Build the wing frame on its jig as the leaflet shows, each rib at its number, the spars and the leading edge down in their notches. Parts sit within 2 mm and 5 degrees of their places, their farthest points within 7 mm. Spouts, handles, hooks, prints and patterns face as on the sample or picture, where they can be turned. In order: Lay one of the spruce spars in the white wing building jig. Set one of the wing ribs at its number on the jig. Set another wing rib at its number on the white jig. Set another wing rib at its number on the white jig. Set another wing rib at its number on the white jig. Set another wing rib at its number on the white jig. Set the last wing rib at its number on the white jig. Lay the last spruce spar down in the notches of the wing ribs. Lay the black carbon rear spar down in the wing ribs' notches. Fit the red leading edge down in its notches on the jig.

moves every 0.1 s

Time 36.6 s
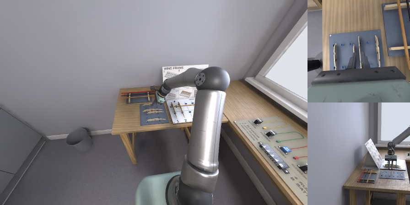C543 R500651398451587494487500599015e552550330

R499502501
R498505501
R497512501
R495518501
R494520501
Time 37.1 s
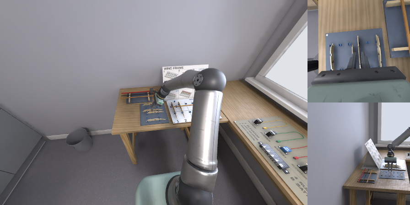C543 R498657399451587494487500599015e552552333

R495519500
R498513500
R499507500
R499503500
hold
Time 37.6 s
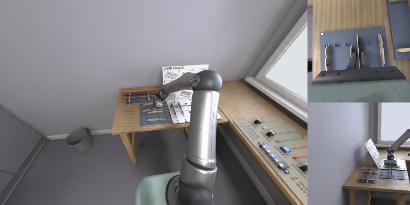C543 R497662399451587494487500599015e551555336

hold
R500499500500501500485
hold
R500500500
hold
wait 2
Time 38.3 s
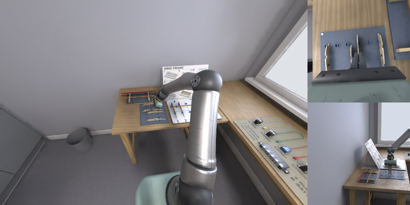C543 R497662399451587494488500599002e551555336

R500498500
R500494500
R500486500
R500479500
R501473500500504500500
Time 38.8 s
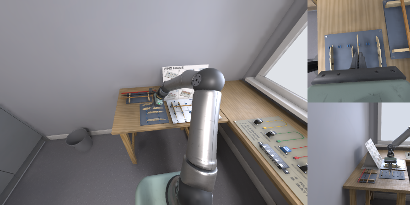C543 R497655399451587495489500599002e551552333

R503470501500508500500
R508470502500512500500e502482479
R515473503500516501500
R523482504500518501500
R530492505500518500500
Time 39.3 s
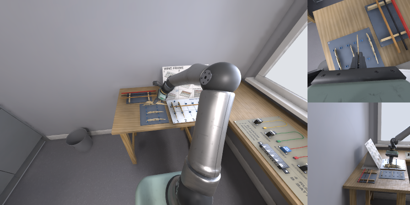C543 R505641401451587508517500599002e551543322

R533498505500518500500
R534499505500518500500
R534500505500518499500
R535501504500519499500
R535500504500519500500
